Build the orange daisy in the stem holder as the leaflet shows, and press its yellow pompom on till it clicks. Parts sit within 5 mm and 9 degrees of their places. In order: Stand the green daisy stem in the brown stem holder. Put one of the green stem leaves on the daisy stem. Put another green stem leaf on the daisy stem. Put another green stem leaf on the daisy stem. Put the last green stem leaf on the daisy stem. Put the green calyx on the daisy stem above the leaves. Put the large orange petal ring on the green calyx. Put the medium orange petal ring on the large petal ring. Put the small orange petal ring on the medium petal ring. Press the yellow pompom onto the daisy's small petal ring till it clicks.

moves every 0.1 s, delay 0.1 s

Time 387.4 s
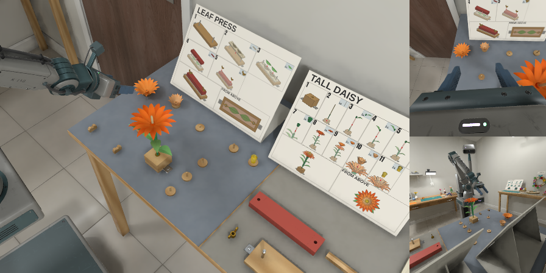C551 R442691454541567562584500446073e382594361

R497521536501499499500e533510528
R498526538
R498531542501499499500
R498535544502500499500
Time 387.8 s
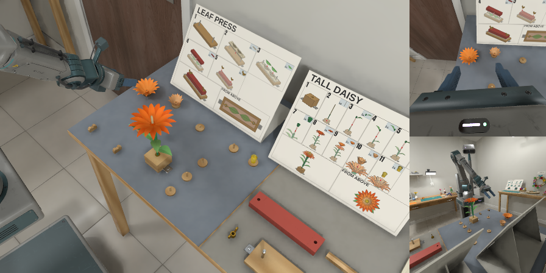C551 R441700468541566563584500446073e398600375

R499536541
R499527529
R499514515
hold
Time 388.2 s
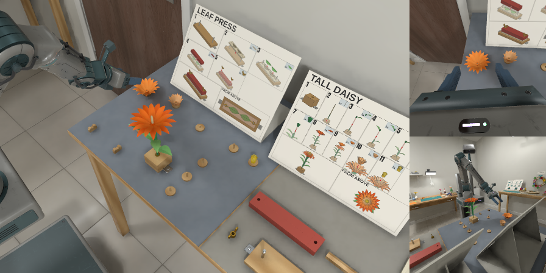C551 R441713483541564564584500446073e410609387

R500500500
hold
hold
R503511506500500500535
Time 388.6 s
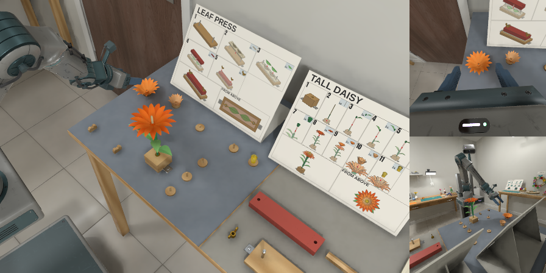C551 R441713484541564565584500446073e411610388

R507523512
R509529515
R509527514
R508526514
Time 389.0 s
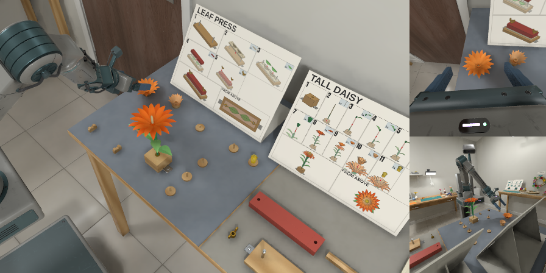C551 R445723489541564565584500446108e420620393

R509527514
R508525513
R507522512
R506518510
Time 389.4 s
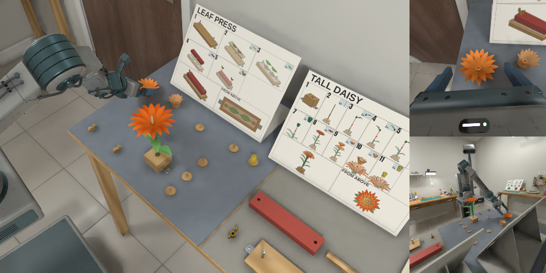C551 R449735495541564564584500446108e427631399

R505515507
R502508504
hold
hold
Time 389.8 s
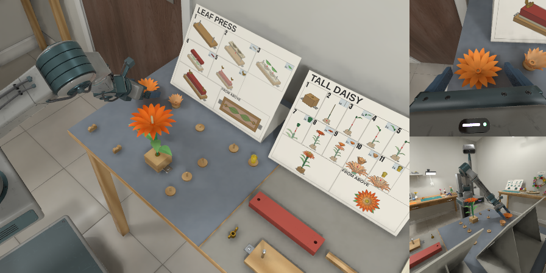C551 R450738497541564565584500446108e429635401

hold
R500500500500499500483
R500500500
hold
hold
